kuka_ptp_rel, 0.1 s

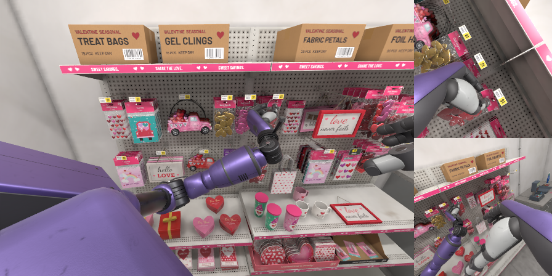R joints 91 37 -50 136 -111 87 -61, 551 -11 1660, 8 75 -65, 99 -12 -1, 168, tips 26 -19 216, 37 182 218, 7 183 219, -22 184 213, -49 181 180. L joints 46 24 -39 96 -50 -74 161, 1008 400 1577, 97 -4 25, -3 -100 -8, 0, tips 26 -69 216, 28 -97 218, 11 -78 109, -18 -75 98, -39 -74 89. Torso joints 747. Camera 105 62 1817, 66 61 -44, 67 -74 -1

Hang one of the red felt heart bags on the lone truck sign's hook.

R: PTP_REL {A1 -0.05, A2 -0.01, A3 -0.05, A4 -0.01, A5 -0.07, A6 -0.03, A7 -0.01}
L: PTP_REL {A1 -0.14, A2 -0.10, A3 -0.10, A4 0.54, A5 -0.08, A6 -0.43, A7 -0.31}
